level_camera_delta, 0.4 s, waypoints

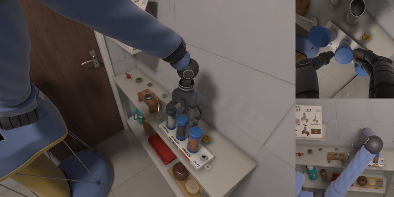R 117 539 472, 0 100 0, 91 0 -41, 65, tips 0 -45 177, 15 43 179, -15 43 178. Base. Camera 716, -6 65 76, 100 9 0

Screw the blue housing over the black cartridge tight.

R501501499500500500488t500504500i500491500m500491500 B500500501
